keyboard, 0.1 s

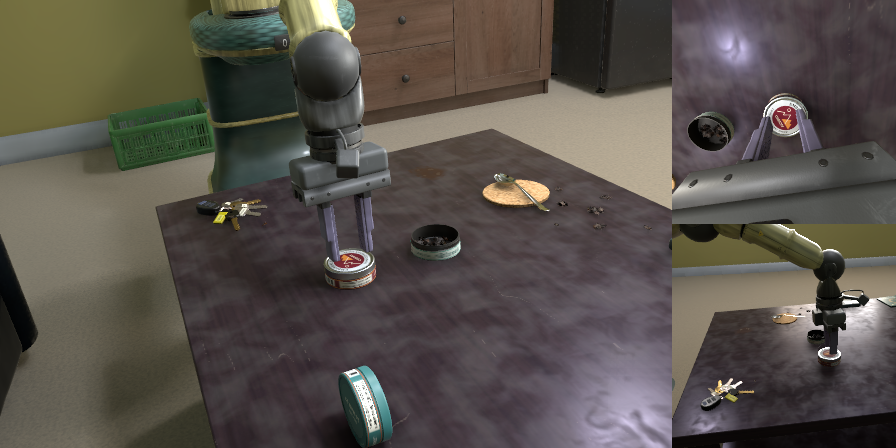R -24 371 698, 2 100 -6, -93 -1 -38, 34. Camera 419, -5 44 90, 99 11 0

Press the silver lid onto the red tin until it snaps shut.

> a1 f2 s2 e5
